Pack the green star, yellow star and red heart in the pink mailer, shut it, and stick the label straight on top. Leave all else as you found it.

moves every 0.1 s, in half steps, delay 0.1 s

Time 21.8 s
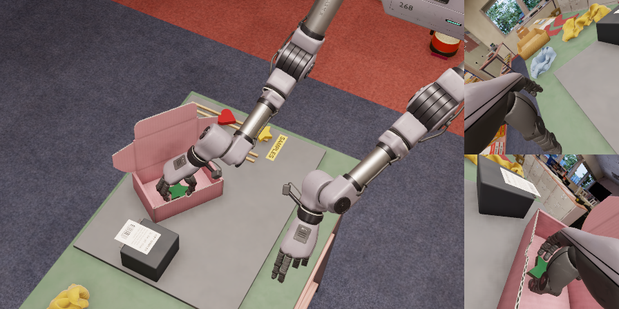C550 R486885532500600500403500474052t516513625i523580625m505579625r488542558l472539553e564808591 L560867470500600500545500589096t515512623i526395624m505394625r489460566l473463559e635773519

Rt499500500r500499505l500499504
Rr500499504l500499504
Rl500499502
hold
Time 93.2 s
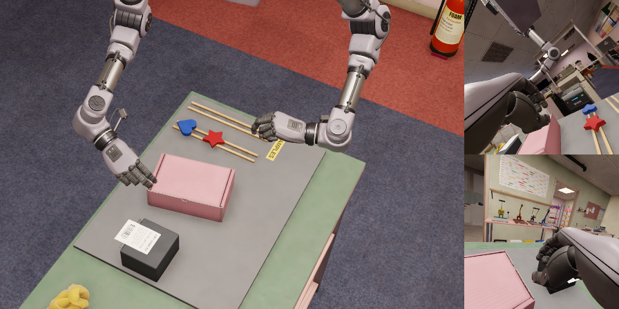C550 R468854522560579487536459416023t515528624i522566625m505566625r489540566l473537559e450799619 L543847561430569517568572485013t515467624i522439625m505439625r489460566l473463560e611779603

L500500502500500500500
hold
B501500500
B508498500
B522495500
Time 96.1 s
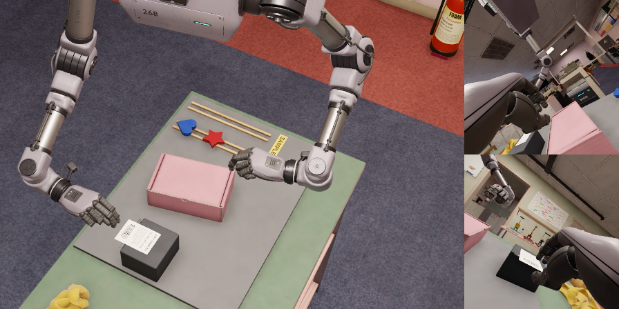C550 R444867495563571469560430461024t515527625i522566625m505567625r489540566l473537559e418799574 L527847527430570517568572484013t515467624i522439625m505439625r489460566l473463560e595778569

R496504503
hold
hold
R515506495
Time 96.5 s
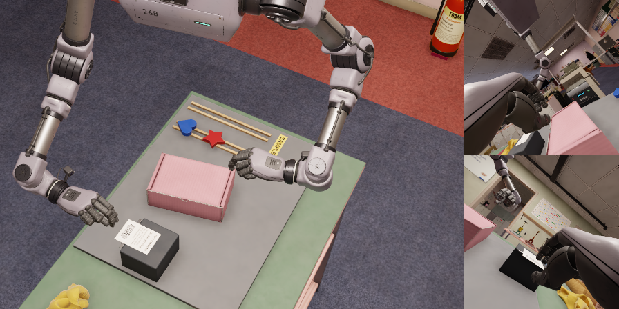C550 R443869496564569467561428468024t515527625i522566625m505567625r489540566l473537559e416799571 L527847527430570517568572484013t515467624i522439625m505439625r489460566l473463560e595778569

R529510491t500503500i500499500m500499500
R538508487m500500501
R534506486t500507498i500497499m500498499r500500499l500500499
R532504486t500502500i500499500m500499500r500501500l500501500
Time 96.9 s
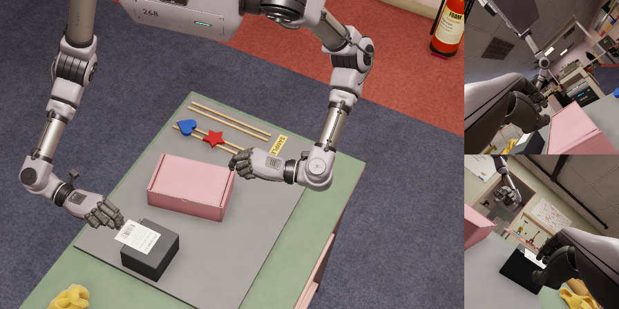C550 R447870494564569467561428468021t515529625i522565625m505566625r489540566l473537559e419799569 L527847527430570517568572484013t515467624i522439625m505439625r489460566l473463560e595778569

R528502487t500504500i500496500m500496500r500500501l500500501
R517500493t500502501m500496501r500500501l500500501
R506498497t500504500i500496500m500495500
R500496500t500504500i500496500m500495500
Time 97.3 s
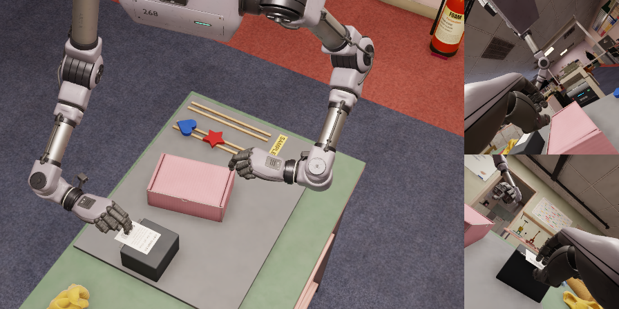C550 R453871491564569467561428468013t515534624i522562625m505563625r489540567l473538560e423800567 L527847527430570517568572484013t515467624i522439625m505439625r489460566l473463560e595778569

R500496500t500505500i500496500m500495500
R500496500i500496500m500495500
R500494500t500504500i500495500m500495500
Rt500505500i500495500m500500499
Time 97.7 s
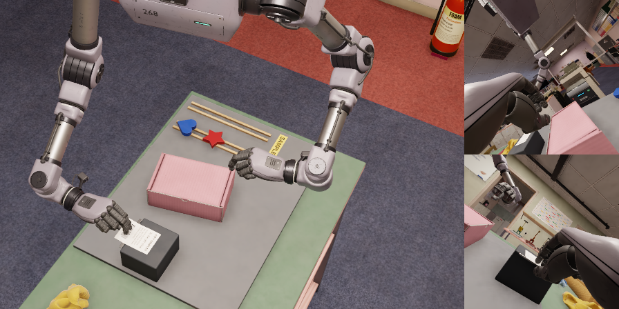C550 R453870491564569467561428468004t515538625i521557625m505557626r489540567l473538560e423800568 L527847527430570517568572484013t515467624i522439625m505439625r489460566l473463560e595778569

Rt500502499i500499500m500498499
Rt501507497i500497498m500495498r500500498l500500499
Rt501512495i500494497m500492497r500500497l500500497
Rt501514495i499492497m500492497r500500497
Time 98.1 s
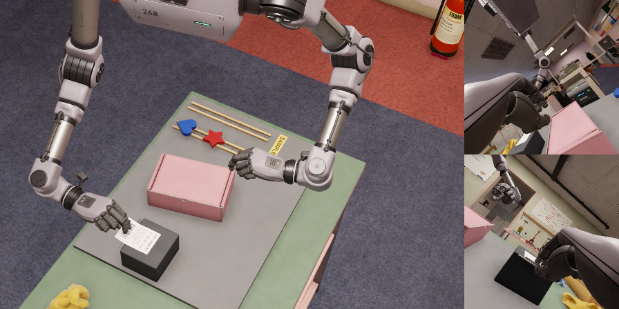C550 R453869491564569467561428468001t515540624i521556626m505556625r489540566l473538560e423800569 L527847527430570517568572484013t515467624i522439625m505439625r489460566l473463560e595778569

Rr500500497l500500497
R498500500500500502500t501512496r500500497l500500498
R496490503t501511496m500492496r500500497l500500498
R494478503r500500497l500500498
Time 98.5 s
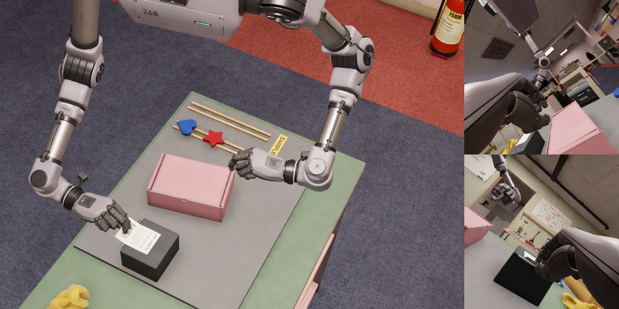C550 R453869491564569467561428468000t515542624i521555625m505555626r489540562l473538556e423800569 L527847527430570517568572484013t515467624i522439625m505439625r489460566l473463560e595778569

R491468506r500501497l500500498
R489460506m500494497l500501498
R491448504r500501497l500501498
R489440504
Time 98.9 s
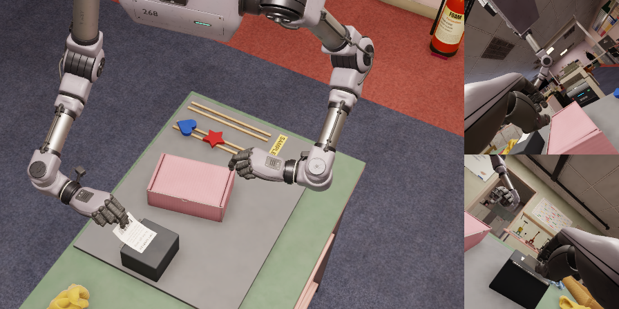C550 R452863492564570467562428468000t515543623i521554625m505554625r488541558l473538554e423800575 L527847527430570517568572484013t515467624i522439625m505439625r489460566l473463560e595778569

R489434506
R487432506r500501499l500501499
R491442506
R492458503
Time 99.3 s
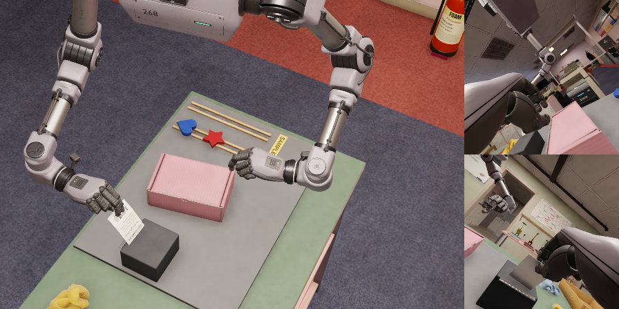C550 R449850493564570467562429468000t515543623i521554625m505554625r488542556l473539552e420798583 L527847527430570517568572484013t515467624i522439625m505439625r489460566l473463560e595778569

R498478502
hold
hold
hold
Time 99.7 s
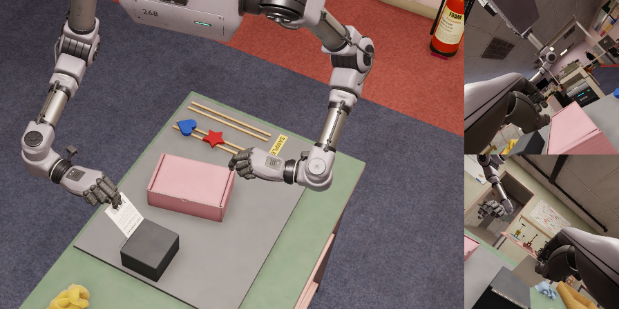C550 R448844494564570467562428468000t515543623i521554625m505554625r488542556l472539552e419798586 L527847527430570517568572484013t515467624i522439625m505439625r489460566l473463560e595778569

R512500512500498500500 L494502501
R530500529498494502500 L488506502
R554500553499488504500 L487508504
R571500568497484505500 L487508504
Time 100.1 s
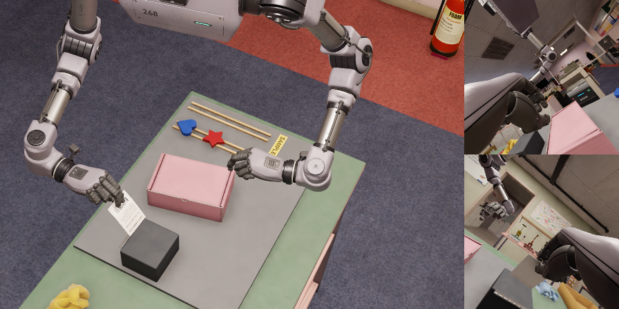C550 R451844496564570468563428469000t515543623i521554625m505554625r488542556l472539552e421797588 L526848528430570517568572484013t515467624i522439625m505439625r489460566l473463560e594779569

R586502582496484501500 L486506503
R591502589495482495500 L484506503
R594502593492482489500 L481510506
R596504592491482485500i499492497m500495498r500501500l500501499 L475514507
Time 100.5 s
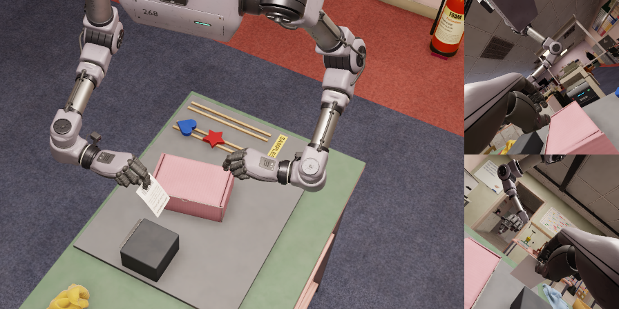C550 R468845512567570473566428479000t515543623i521554625m505554625r488542556l472539552e435796598 L523849528430570517568572484013t515467624i522439625m505439625r489460566l473463560e591781571

R596506592490482479500 L471516507500502500500
R591508587487484476500 L470514505
R562528564490490479500 L472512505
R534552541496494487500 L472514505
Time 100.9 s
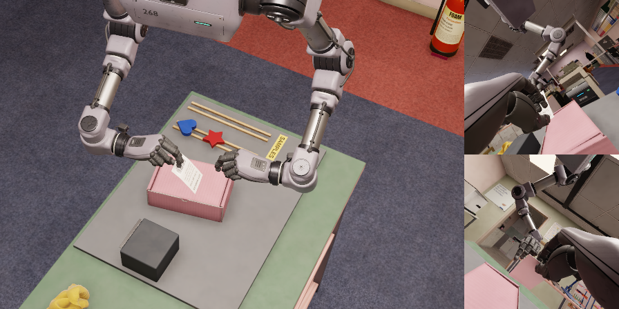C550 R488845531578558476558419492000t515543623i521554625m505554625r488543556l472540551e451792605 L517852530430569517568572483013t515467624i522439625m505439625r489460566l473463560e584785573

R504562520 L476512504
R485558509500498498500 L480508504
R477550506 L487508504
R476544504 L485508505
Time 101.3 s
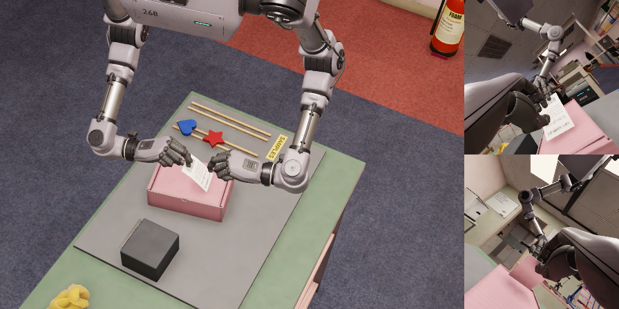C550 R491856536582553477553415496000t515543623i521554625m505554625r488543556l472540551e449794600 L513854531430570517568572483013t515467624i522439625m505439625r489460566l473463560e578787574

R480534504 L486506503
R484530503 L486506503
R490518502 L492504501
hold
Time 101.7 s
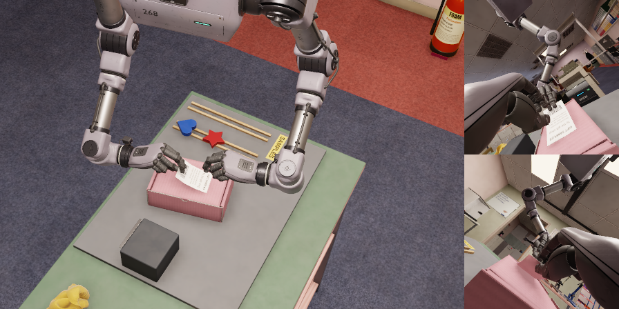C550 R487863537582553477553415496000t515543623i521554625m505554625r488543556l472540551e444797595 L510856532430570517568572483013t515467624i522439625m505439625r489460566l473463560e575788575

hold
hold
L488510500
L478520502
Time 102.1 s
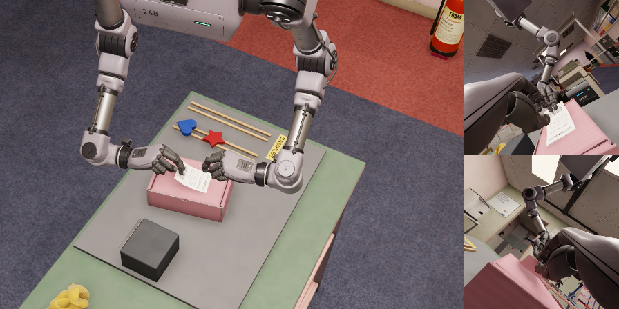C550 R487864537582553477553416496000t515543623i521554625m505554625r488543556l472540551e443797594 L509856532430570517568572483013t515467624i522439625m505439625r489460566l473463560e574788575

L468528504
L470532503
L480532502
L490530500
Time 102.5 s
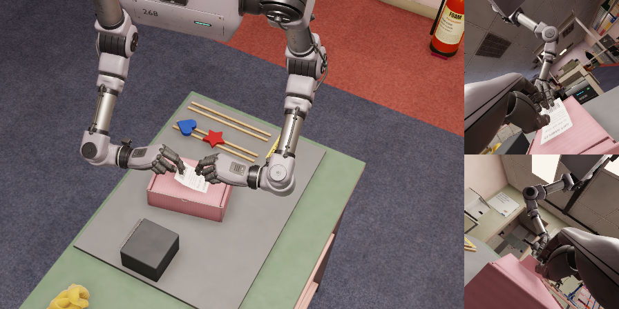C550 R487864537582553478553416496000t515543623i521554625m505554625r488543556l472540551e443797594 L504861533430569517567572484013t515467624i522439625m505439625r489460566l473463560e567791574

L498526500
L500522500
hold
Rt502509497 Lt500503501
